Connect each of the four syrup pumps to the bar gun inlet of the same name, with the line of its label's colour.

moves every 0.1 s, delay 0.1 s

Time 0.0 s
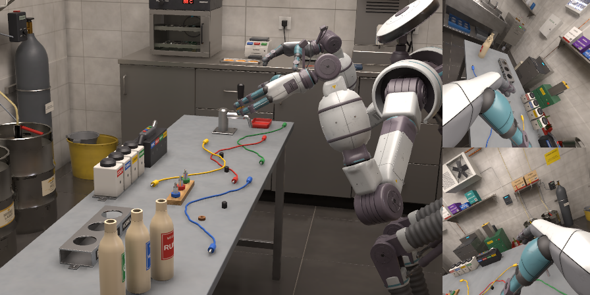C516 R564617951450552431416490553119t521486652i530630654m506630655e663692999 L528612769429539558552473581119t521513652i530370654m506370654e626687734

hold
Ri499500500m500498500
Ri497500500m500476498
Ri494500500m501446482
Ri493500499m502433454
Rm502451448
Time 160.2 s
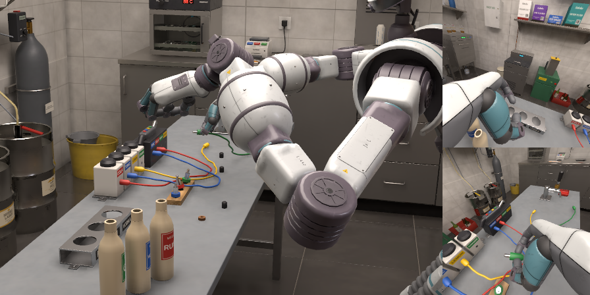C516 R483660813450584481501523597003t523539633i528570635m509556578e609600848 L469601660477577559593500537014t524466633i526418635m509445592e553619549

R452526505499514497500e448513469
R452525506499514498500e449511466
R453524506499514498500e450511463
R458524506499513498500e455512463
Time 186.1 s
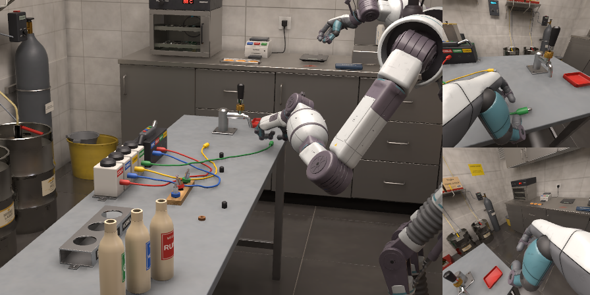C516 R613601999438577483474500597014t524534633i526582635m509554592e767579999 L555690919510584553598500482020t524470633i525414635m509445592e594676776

L500514508e502503505
L500513504
L500513503
L501508502
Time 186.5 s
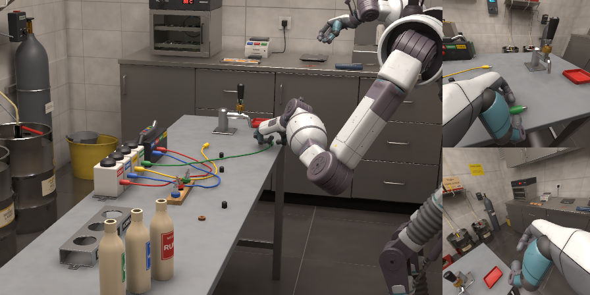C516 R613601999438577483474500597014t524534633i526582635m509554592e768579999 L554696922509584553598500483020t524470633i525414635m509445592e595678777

hold
hold
L500501500502500500500t500497500i500503500
Lt500495500i501505500
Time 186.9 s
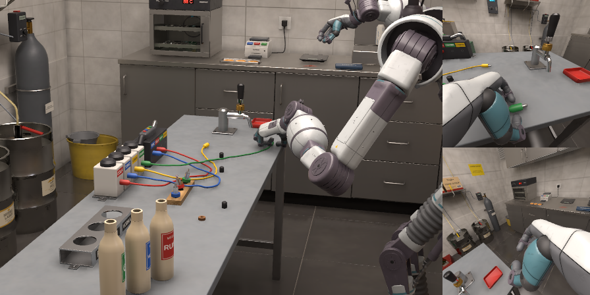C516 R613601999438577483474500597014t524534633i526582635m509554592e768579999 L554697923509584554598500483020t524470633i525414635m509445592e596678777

hold
L499501500501500500500i500505500
Lt499498500i500505500
Li500505500
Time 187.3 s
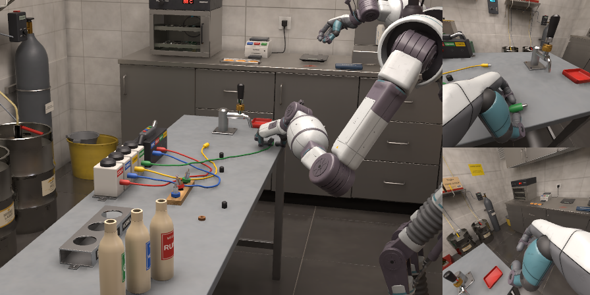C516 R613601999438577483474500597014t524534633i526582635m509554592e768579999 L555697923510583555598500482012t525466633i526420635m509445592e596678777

Lt499498500i500505500
Lt499497500i500505500
Lt499496500i500505500
Lt499496500i500505500
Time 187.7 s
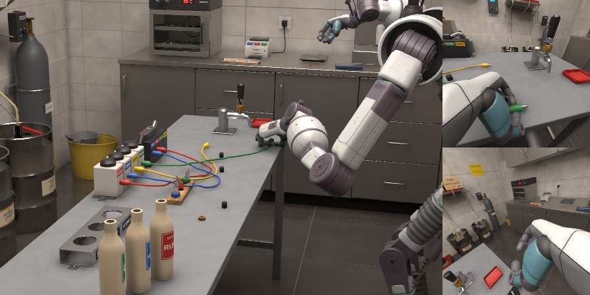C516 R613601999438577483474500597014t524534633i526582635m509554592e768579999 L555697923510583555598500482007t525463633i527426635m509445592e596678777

Lt499501500i500501500
Lt500492497i501508496m500500499
Lt501484493i503515491m500501496
Lt502478490i504520488
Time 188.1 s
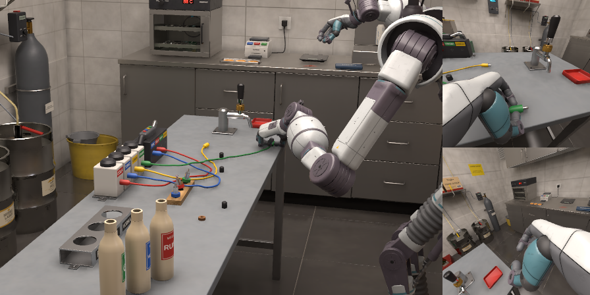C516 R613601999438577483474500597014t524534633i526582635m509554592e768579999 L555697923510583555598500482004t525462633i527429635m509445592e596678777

Lt502478490i504520488m500500496
L499499500m500500496
L499496500m500500496
L500491500t503480491i503518490m500500496
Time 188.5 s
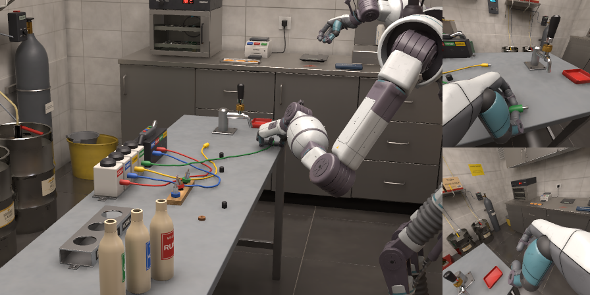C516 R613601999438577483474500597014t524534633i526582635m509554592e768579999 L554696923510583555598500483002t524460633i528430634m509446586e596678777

L500484500t503484492i502514492m500500496
L500479500t503488494i501510495m500500496
L500476500t503490495i502508496m500500496e489494504
L500478500e489493504
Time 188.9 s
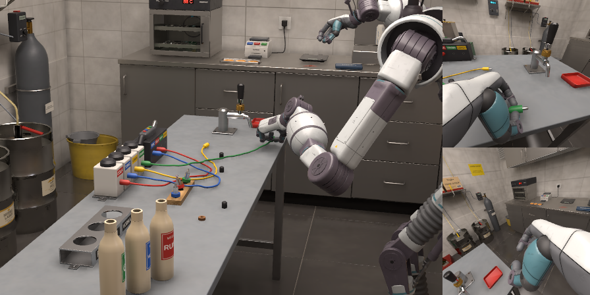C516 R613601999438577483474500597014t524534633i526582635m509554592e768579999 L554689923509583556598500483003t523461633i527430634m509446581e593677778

L500485500m500499498
hold
hold
hold
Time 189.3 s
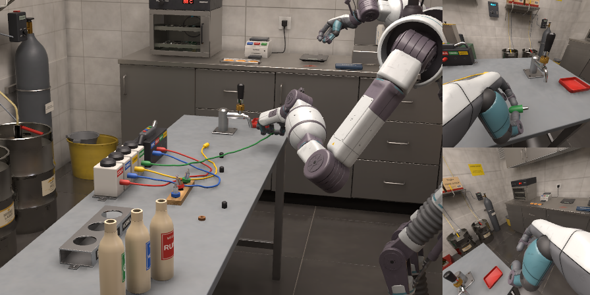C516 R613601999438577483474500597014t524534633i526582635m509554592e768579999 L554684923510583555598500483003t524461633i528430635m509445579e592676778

L498487497
L496472494
L494458490500499500500t502488495i501510495m500499500e483487502
L493451488t502489496i501509496e478483503
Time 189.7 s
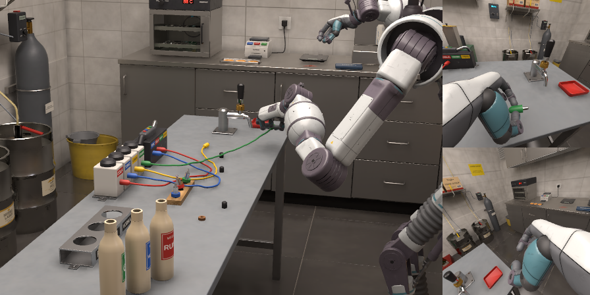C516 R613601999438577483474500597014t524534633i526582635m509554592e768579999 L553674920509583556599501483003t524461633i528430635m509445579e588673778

L493446488499499500500t502488495i501510495e477481504
L493445488t502486494i502512494e477480506
L493446487t502484493i502514493e476479507
L492447487t503482491i503515491e476479508
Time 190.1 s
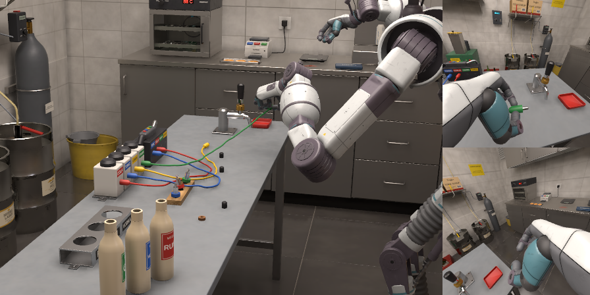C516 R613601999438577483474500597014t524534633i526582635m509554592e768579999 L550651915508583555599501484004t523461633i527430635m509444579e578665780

L492445487499499500500t504480490i504517490e475477510
L492445487t504478489i504519489e475475511
L492446486e477474509
L490448484500499500500e478474506
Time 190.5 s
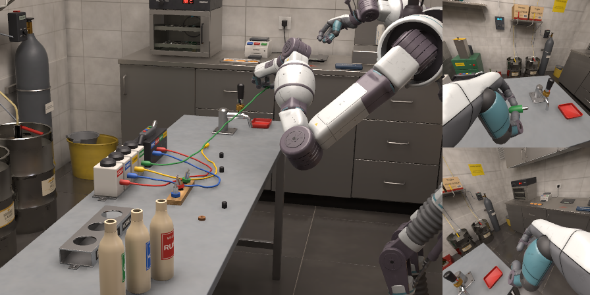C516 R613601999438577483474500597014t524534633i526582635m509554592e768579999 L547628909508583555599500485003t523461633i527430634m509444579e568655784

L488452477t504480490i504517490
L486458469499497500500i503516491m500500499
L483466461498493501500t503484493i503513494m500500498
L481475455498490502500t503488495i502509496
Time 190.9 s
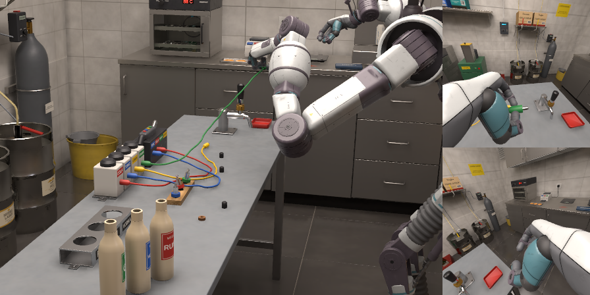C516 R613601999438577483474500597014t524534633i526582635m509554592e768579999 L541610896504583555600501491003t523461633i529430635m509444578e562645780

L479486451498489502500t502486494i500511494e500485464
L479493450498489502500t503484492i500513492m500500501e505488459
L479497449497489502500i502513493e509490457
L479498449498490502500t503488495i502509495e513490457
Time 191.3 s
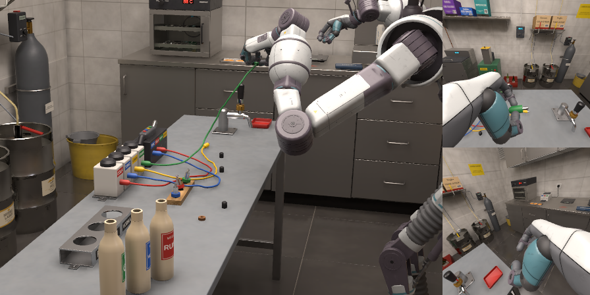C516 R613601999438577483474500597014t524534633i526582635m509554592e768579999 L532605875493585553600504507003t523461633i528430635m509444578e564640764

L479498449498490502500t503486494i501511494e515490456
L479498449498490502500t503487494e516490458
L479498449498489502500t502488495i501510495e517488459
L478499450497489501500t502489495i502509495e518488461
